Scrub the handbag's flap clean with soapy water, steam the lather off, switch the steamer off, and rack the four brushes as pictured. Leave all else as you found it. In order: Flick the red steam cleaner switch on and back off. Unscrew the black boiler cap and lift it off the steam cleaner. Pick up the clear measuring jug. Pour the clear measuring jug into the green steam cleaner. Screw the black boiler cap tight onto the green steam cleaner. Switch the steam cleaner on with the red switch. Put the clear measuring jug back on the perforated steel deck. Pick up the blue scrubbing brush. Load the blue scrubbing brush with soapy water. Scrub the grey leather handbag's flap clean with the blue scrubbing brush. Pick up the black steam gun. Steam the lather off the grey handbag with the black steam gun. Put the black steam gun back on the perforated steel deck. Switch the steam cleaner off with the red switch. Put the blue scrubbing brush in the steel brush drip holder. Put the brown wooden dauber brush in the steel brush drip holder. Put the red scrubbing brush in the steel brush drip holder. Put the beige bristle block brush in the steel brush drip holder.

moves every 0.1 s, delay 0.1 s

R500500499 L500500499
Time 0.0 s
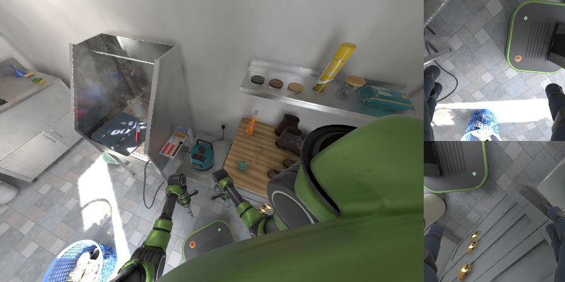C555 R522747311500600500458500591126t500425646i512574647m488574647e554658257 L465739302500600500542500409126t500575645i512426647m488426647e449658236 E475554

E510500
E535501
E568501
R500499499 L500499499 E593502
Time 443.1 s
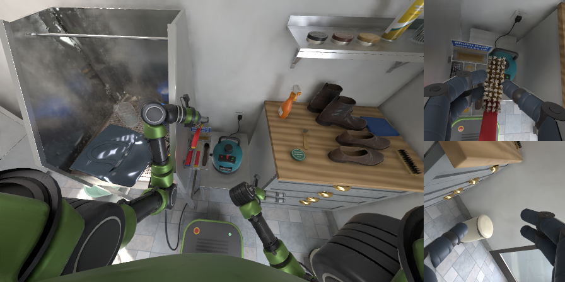C555 R579677296594534499530414459066t500458645i512541646m488540646e575653215 L489625362519584551598483491016t500516645i512483647m488483646e455653284 E505555

L501578512504495525500
L498579512505496525500
L495578512505498524500
L489578512505500521500
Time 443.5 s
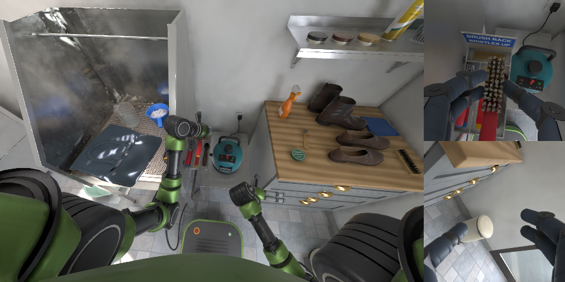C555 R579677296594534499530414459066t500458645i512541646m488540646e574653215 L489655367489582556599515497016t500516645i512483647m488483646e455657270 E505555

L485573512504501517500
L486552509503501511500
L491528504t500482493m500518492
hold
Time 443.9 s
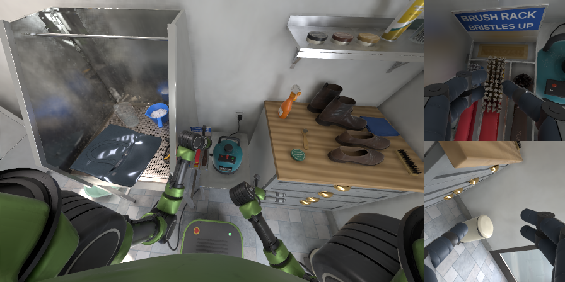C555 R579677296594534499530414459066t500458645i512541646m488540646e575653215 L486673370478578558596529497016t500516645i512483647m488483646e453658263 E505555

hold
hold
hold
hold
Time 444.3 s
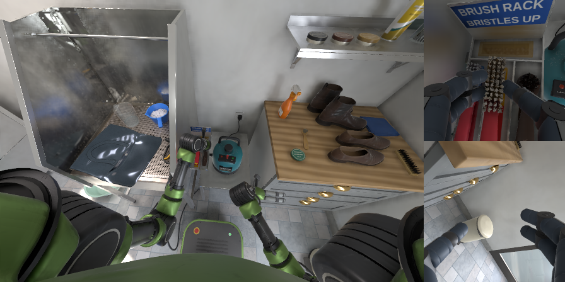C555 R579677296594533499530414459066t500458645i512541646m488540646e574653215 L485674370477578559595530497016t500517645i512483647m488484646e453658263 E505555

hold
L499500500
hold
hold
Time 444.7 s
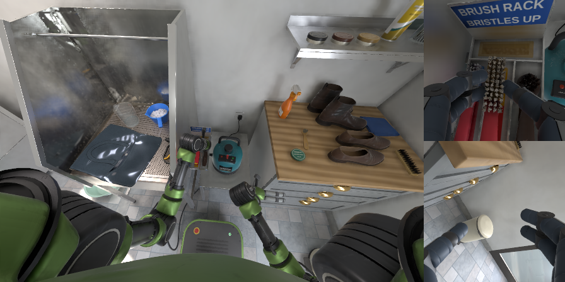C555 R579677296594533499530414459066t500458645i512541646m488540646e575653215 L485674370477578559595530497016t500517645i512483647m488484646e453658263 E505555

hold
hold
hold
hold
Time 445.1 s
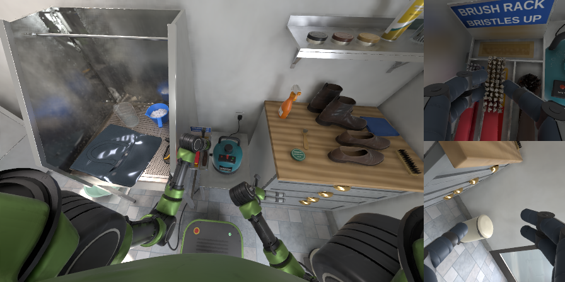C555 R579677296594533499530414459066t500458645i512541646m488540646e575653215 L485675370477578559595530497016t500517645i512483647m488484646e453658263 E505555

hold
hold
hold
hold
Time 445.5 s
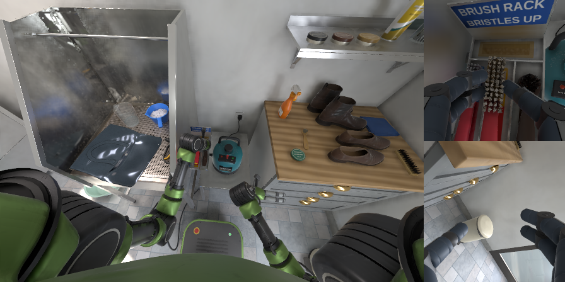C555 R579677296594533499530414459066t500458645i512541646m488540646e575653215 L485675370477578559595530497016t500517645i512483647m488484646e453658263 E505555

hold
hold
hold
hold
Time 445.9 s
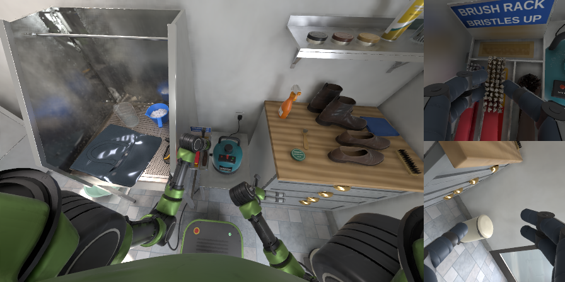C555 R579677296594533499530414459066t500458645i512541646m488540646e575653215 L485675370477578559595530497016t500517645i512483647m488484646e453658263 E505555

hold
hold
hold
hold
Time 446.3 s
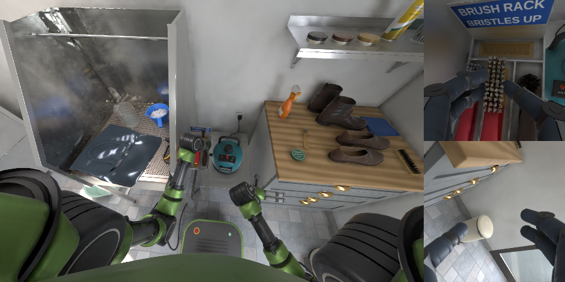C555 R579677296594533499530414459066t500458645i512541646m488540646e575653215 L485675370477578559595530497016t500517645i512483647m488484646e453658263 E505555

hold
hold
hold
hold
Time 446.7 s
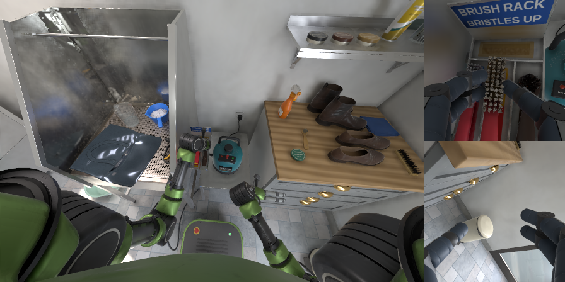C555 R579677296594533499530414459066t500458645i512541646m488540646e575653215 L485675370477578559595530497016t500517645i512483647m488484646e453658263 E505555

hold
hold
hold
hold
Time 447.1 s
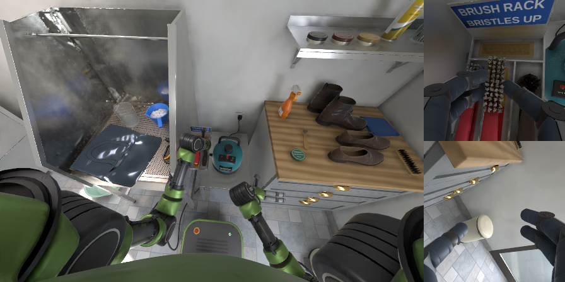C555 R579677296594533499530414459066t500458645i512541646m488540646e575653215 L485675370477578559595530497016t500517645i512483647m488484646e453658263 E505555

hold
hold
hold
hold
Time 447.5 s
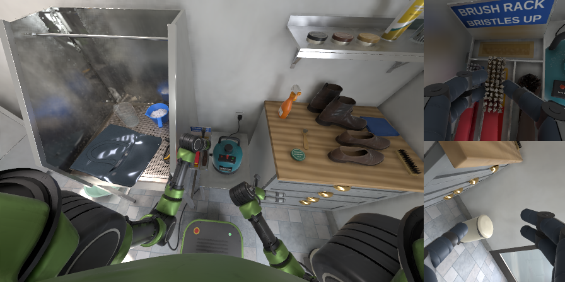C555 R579677296594533499530414459066t500458645i512541646m488540646e575653215 L485675370477578559595530497016t500517645i512483647m488484646e453658263 E505555

hold
hold
hold
hold
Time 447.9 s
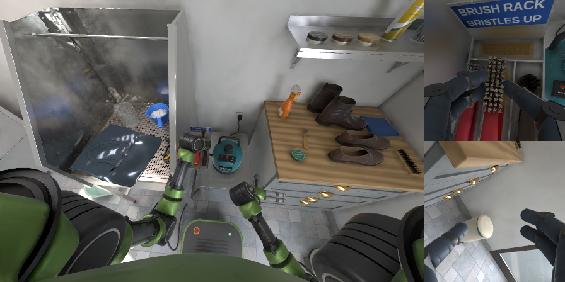C555 R579677296594533499530414459066t500458645i512541646m488540646e575653215 L485675370477578559595530497016t500517645i512483647m488484646e453658263 E505555

L499506499500501502500
L498513499500502503500
L498517499500502503500
L499515499500502502500
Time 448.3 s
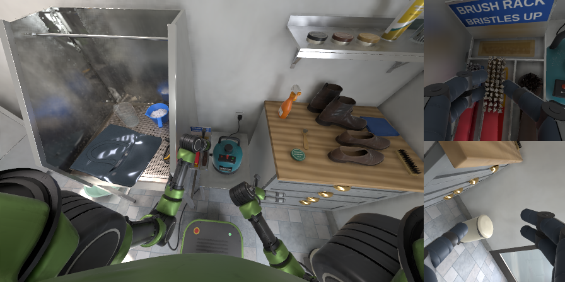C555 R579677296594533499530414459066t500458645i512541646m488540646e575653215 L484677370476577559595532495016t500517645i512483647m488484646e453658262 E505555

L499512499
L500510499
hold
L500503499
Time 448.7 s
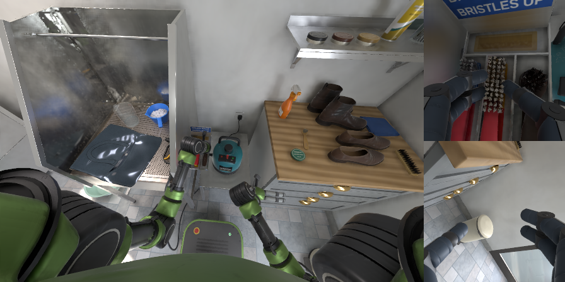C555 R579677296594533499530414459066t500458645i512541646m488540646e575653215 L484682371476577559594533494016t500517645i512483647m488484646e452658261 E505555

hold
hold
hold
Lt500485495i500515495m500513495
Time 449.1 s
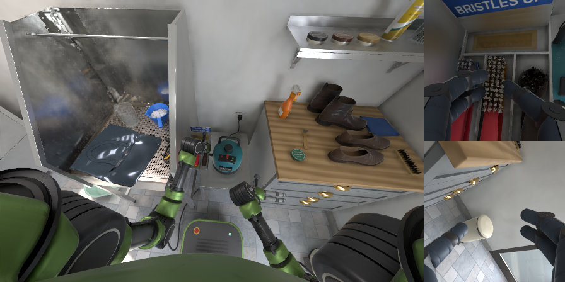C555 R579677296594533499530414459066t500458645i512541646m488540646e575653215 L484682371476577559594533494016t500517645i512483647m488484646e452658261 E505555

Lt500495499i500505499m500504499
Lt500501500i500499500m500499500
Lt500502500i500498500m500498500
Lt500504500i500498500m500498500
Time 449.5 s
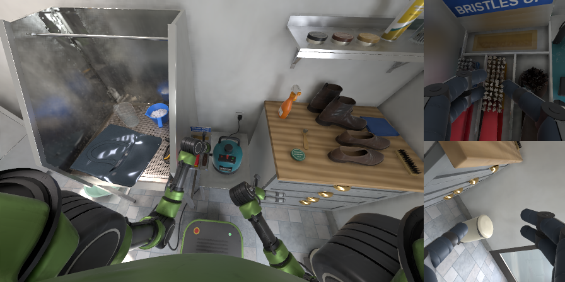C555 R579677296594533499530414459066t500458645i512541646m488540646e575653215 L484682371476577559594533494019t500518645i512481648m488482646e452658261 E505555

L500500499t500505500i500498499m500498499
Li500498499m500498499
Lt500506500
L500498498t500506501
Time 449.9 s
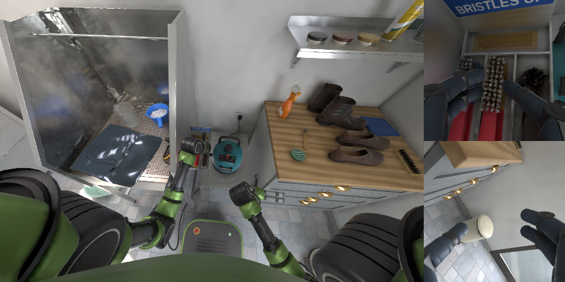C555 R579677296594533499530414459066t500458645i512541646m488540646e575653215 L484682371476577559594533494023t500519644i512479647m488479646e453658261 E505555

L502487496t500507501m500501500
L503474492
L506458490499499497500t500504501i500499500
L508448488497498492500t500499500m500500501
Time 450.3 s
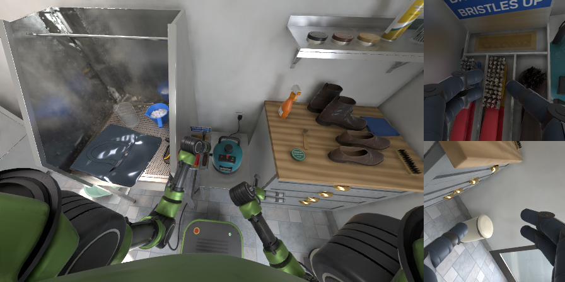C555 R579677296594533499530414459066t500458645i512541646m488540646e574653215 L485675369477577559594533494029t500525645i512478647m488480646e453658262 E505555

L510436487495497486500t500498500m500499501
L510429487494496481500i500501500
L507423486493496476500i500501500m500499500
L503422486492497473500
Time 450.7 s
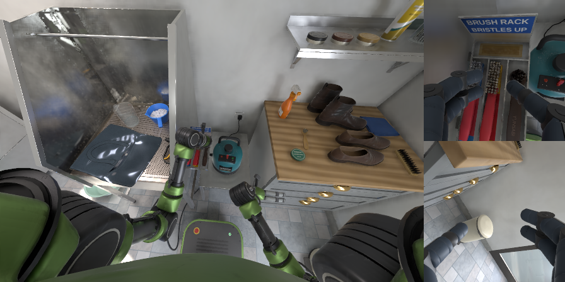C555 R579677296594533499530414459066t500458645i512541646m488540646e574653215 L489653365490584553599513497028t500523645i512478647m488479647e455657271 E505555

L500421485492498472500
L497421484492499472500
L495421484492499473500
L491422484491499474500
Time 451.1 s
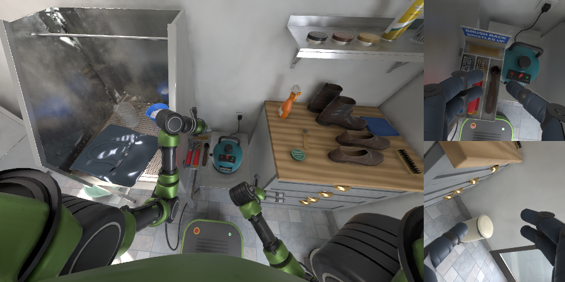C555 R579677296594533499530414459066t500458645i512541646m488540646e575653215 L489630360514587546599485499028t500523645i512478647m488478646e454652286 E505555

L484424485490499476500
L474427487490499478500
L460435489492497481500
L447446492493494485500
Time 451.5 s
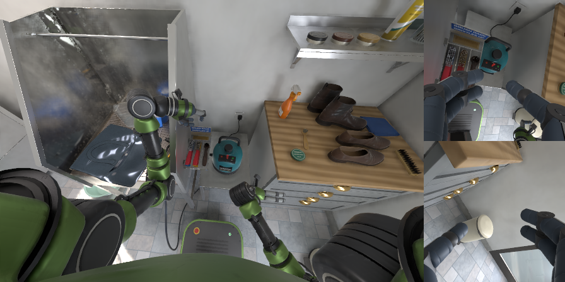C555 R579677296594533499530414459066t500458645i512541646m488540646e574653215 L482603355539584537590456504028t500523645i512478647m488478646e446643303 E505555

L436461499495490489500
L429475508497488492500
L427489518498487494500
L429499527498486495500
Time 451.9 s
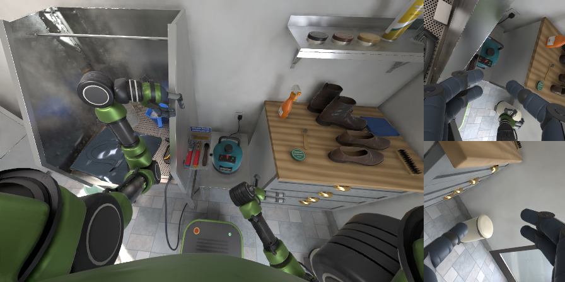C555 R579677296594533499530414459066t500458645i512541646m488540646e575653215 L460592357544581538583447517028t500523645i512478647m488478646e430638307 E505555

L439510539497486495500
L450518550496485495500
L467526559495486496500
L481531566494486497500
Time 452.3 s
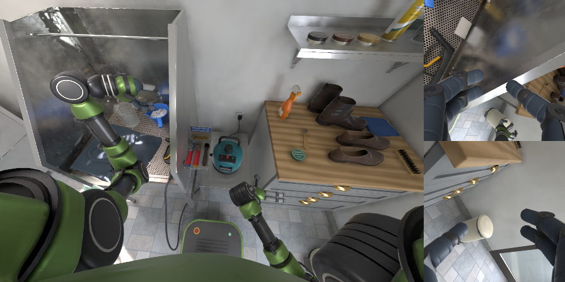C555 R579677296594533499530414459066t500458645i512541646m488540646e575653215 L443596370543580541576443530028t500523645i512478647m488478646e423637306 E505555

L493534569493486498500
L499535571492486498500
L502535571491486499500
L503535571490485499500
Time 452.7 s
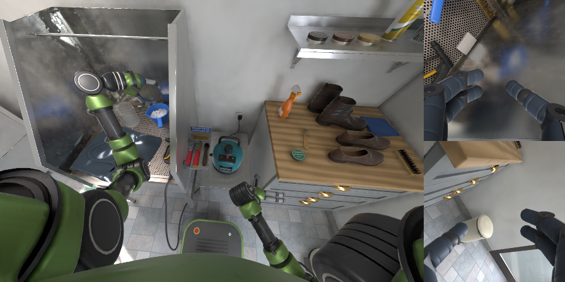C555 R579677296594533499530414459066t500458645i512541646m488540646e575653215 L440607393540582540568444547028t500523645i512478647m488478646e427635310 E505555

L503534571490485499500
L504534572490484499500
L505534572489484500500
L506534572489483500500
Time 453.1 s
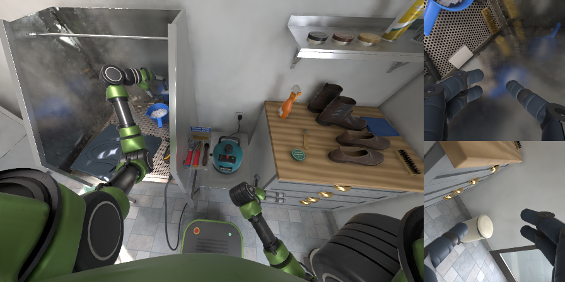C555 R579677296594533499530414459066t500458645i512541646m488540646e575653215 L440619417536587535558450564028t500523645i512478647m488478646e430627319 E505555

L507535571489482501500
L509535569490481501500
L510534564491480503500
L512533559493479504500
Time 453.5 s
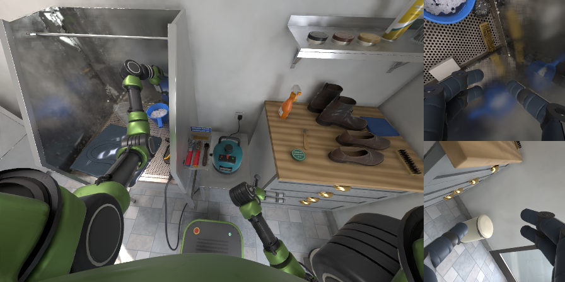C555 R579677296594533499530414459066t500458645i512541646m488540646e575653214 L441632443528591529541461583028t500523645i512478647m488478646e434612331 E505555

L512526546495483504500
L509516527498489503500
hold
hold
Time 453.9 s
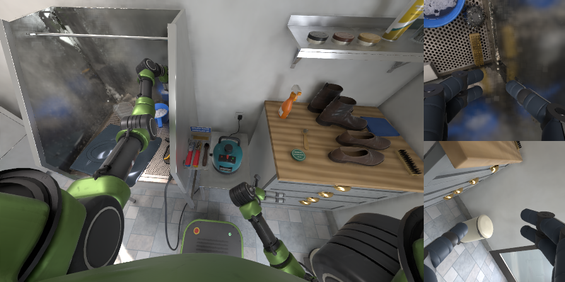C555 R579677295594533499530414459066t500458645i512541646m488540646e575653214 L443639455522594528529467590028t500523645i512478647m488478646e437600337 E505555

hold
hold
hold
hold
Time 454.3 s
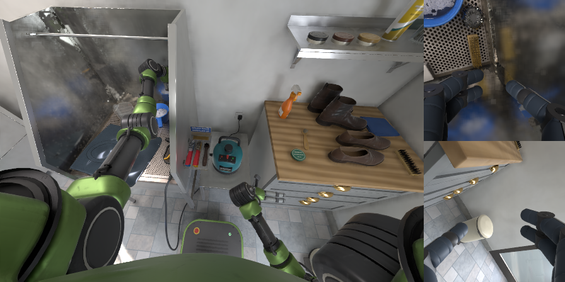C555 R579677296594533499530414459066t500458645i512541646m488540646e575653214 L444639455521594529528466590028t500523645i512478647m488478646e438600338 E505555

L502498498
L503498498
hold
hold
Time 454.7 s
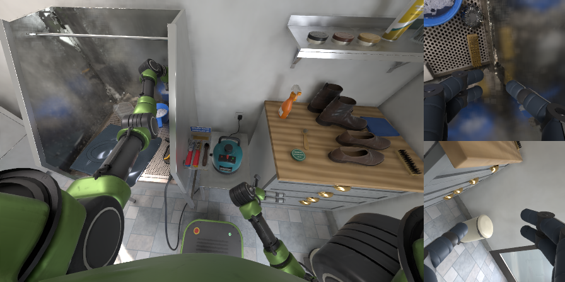C555 R579677296594533499530414459066t500458645i512541646m488540646e575653214 L444639455521594529528466590028t500523645i512478647m488478646e438601338 E505555

hold
L500499498
hold
R500500499 L500499498
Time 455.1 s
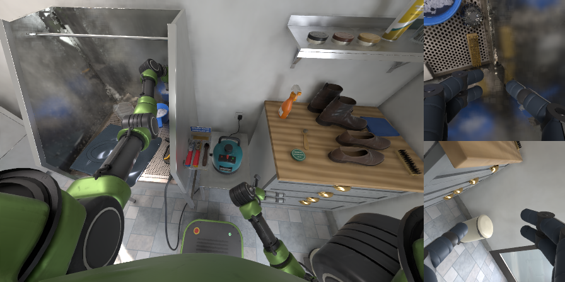C555 R579677296594533499530414459066t500458645i512541646m488540646e575653214 L444639455521594529528466590028t500523645i512478647m488478646e438601337 E505555

R500503499e499504501 L500502498e500501501
R500508499e499509501 L500508498e500507501
R500516499e499517501 L500515498e500514501
R500523499e499523501 L501522499e500520501
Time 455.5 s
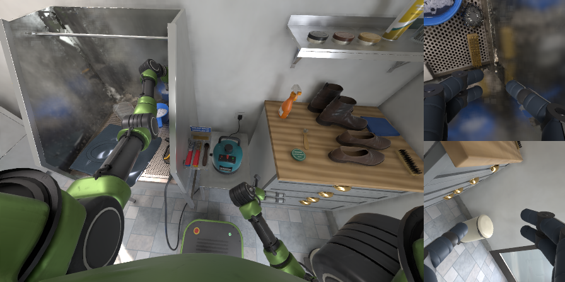C555 R579677296594533499530414459066t500458645i512541646m488540646e575653214 L444639455521594529528466590028t500523645i512478647m488478646e438601338 E505555

R500529499e499527501 L501528499e500524501
R500533499e500528500 L501532499e500526501
R500531499e499528500 L500531498e500527500
R500529499e499527501 L500528498e500526500
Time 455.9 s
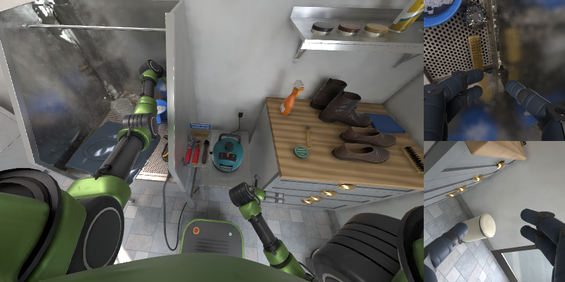C555 R579678296594533499530414459066t500458645i512541646m488540646e575654214 L444641455521594529528466590028t500523645i512478647m488478646e438602337 E505555

R501526499e499527501 L500524498e500525501
R501526499e499527501 L500524499e500524501
R501526499e499528501 L500525499e500524501
R500526499e499528501 L500526499e500525501
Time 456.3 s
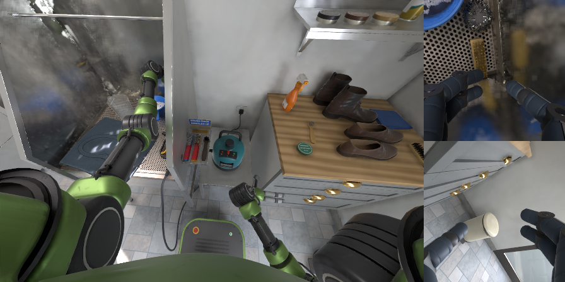C555 R579678296594533499530414459066t500458645i512541646m488540646e575654214 L444641455521594529528466590028t500523645i512478647m488478646e438602337 E505555

R500526499e499528501 L501526499e500526501
R500527499e499528501 L501527498e500526501
R500528499e499528501 L501527498e500526501
R500527499e499528501 L500526498e500525501
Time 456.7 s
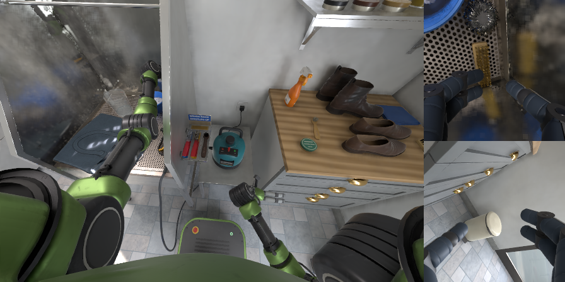C555 R579678296594533499530414459066t500458645i512541646m488540646e575653214 L444641455521594529528466590028t500523645i512478647m488478646e438601337 E505555

R500527499e499528501 L500526499e500525501
R500526499e499528501 L500525499e500525501
R500523499e499528501 L500522499e500525501
R500518499e499525502 L500516498e500522501
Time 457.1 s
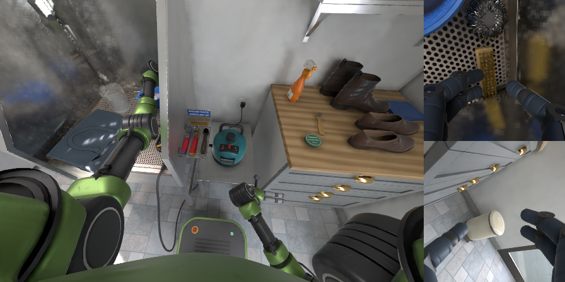C555 R579678296594533499530414459066t500458645i512541646m488540646e575654214 L444641455521594529528466590028t500523645i512478647m488478646e438602338 E505555

Re499517502 L500509498
hold
hold
hold
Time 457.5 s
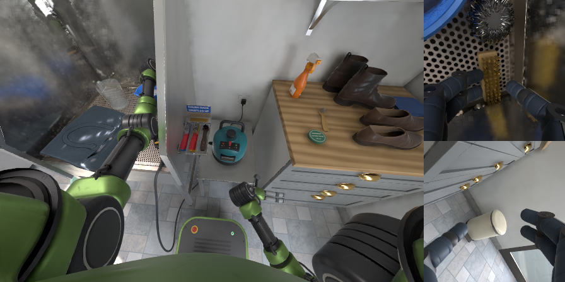C555 R579676296594533499530414459066t500458645i512541646m488540646e575653214 L444639455521594529528466590028t500523645i512478647m488478646e438601338 E505555

L502510499t500503500i500497500m500497500
L503519500t500510500i500489500m500489500
L504522501500499500500
L503519502
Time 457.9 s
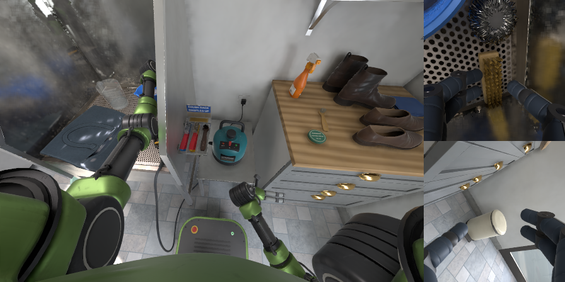C555 R579676296594533499530414459066t500458645i512541646m488540646e575653214 L445642455521594529528466590039t500529645i512473647m488473647e439601338 E505555

L503515503
L503512503
L502507502
L501503500
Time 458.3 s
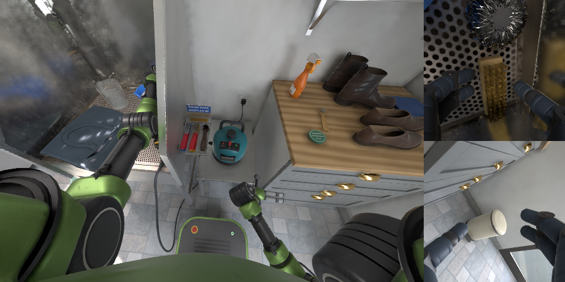C555 R579676296594533499530414459066t500458645i512541646m488540646e575653214 L446648457520594529528466590049t500533645i512467647m488467646e439598339 E505555

hold
hold
hold
hold
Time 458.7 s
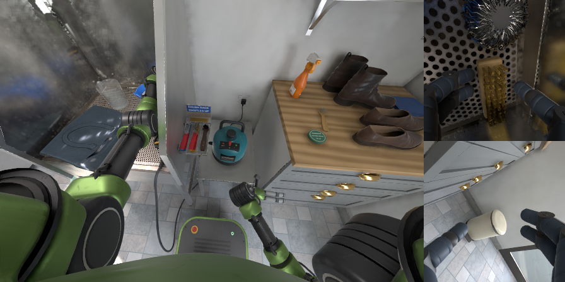C555 R579676296594533499530414459066t500458645i512541646m488540646e575653214 L446649457520594529528466590049t500533645i512468646m488467646e439598339 E505555

hold
L500500498
hold
hold
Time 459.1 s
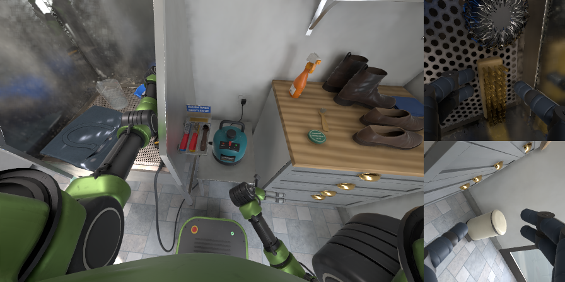C555 R579676296594533499530414459066t500458645i512541646m488540646e575653214 L446649457520594529528466590049t500533645i512468646m488467646e439598339 E505555

Lt500495500i500505500m500505500
hold
Lm500505500
Lt500495500i500504500m500505500
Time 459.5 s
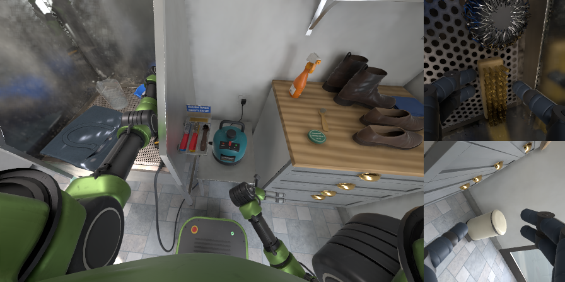C555 R579676296594533499530414459066t500458645i512541646m488540646e575653214 L445649457520594529528466590040t500529645i512472646m488472646e439598339 E505555

Lt500495500i500504500m500505500
Lt500495500i500504500m500505500
Lt500495500i500504500m500505500
Lt500501500i500499500m500505500
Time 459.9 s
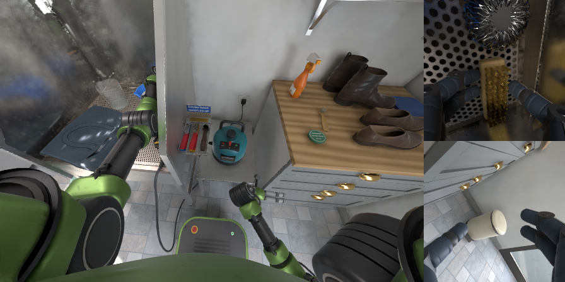C555 R579676296594533499530414459066t500458645i512541646m488540646e575653214 L445649457520594529528466590030t500524645i512476646m488477646e439598339 E505555

Li500499500m500505500
Lt500499500i500501500m500501500
Lt500491498i500506499m500504499
Lt500485495i500511497m500508497
